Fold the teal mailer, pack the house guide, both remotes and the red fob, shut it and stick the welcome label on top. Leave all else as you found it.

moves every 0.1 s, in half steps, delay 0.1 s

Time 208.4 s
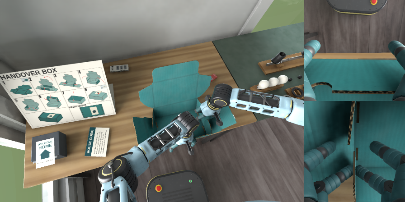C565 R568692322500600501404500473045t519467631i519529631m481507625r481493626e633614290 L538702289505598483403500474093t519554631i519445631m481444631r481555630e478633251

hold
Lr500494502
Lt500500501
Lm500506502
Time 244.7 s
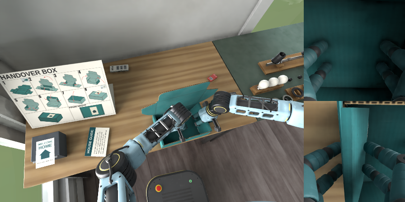C565 R566698318491600499405491470025t518479629i519519629m481518630r481479630e634614289 L529703308500600501405500470071t519543631i519456631m481457631r481543631e477629255

Rt500506499i500489497m500486496r500511497 Li500504500
Rt500505499i500488496m500485495r500512496
Rt500505499i500486495m500483494r500512496
Rt500506498i500485494m500482492r500513495
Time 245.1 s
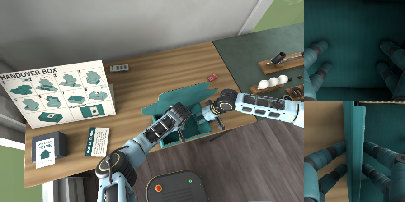C565 R566698318482598495406482470019t518483629i519518630m481517630r481482629e638614287 L529703308500600500405500470071t519543631i519456631m481457631r481543631e477629255

Rt500507498i500484494m500481492r500514495 Li500504500
R504500502498500508500t500508497i500484493m500481491r500516494
R507502503493500523500i500482493m500480491r500517493 Lr500499501
R509504504488500538500t500507497i500484493m500481491r500515494 Lt501497501
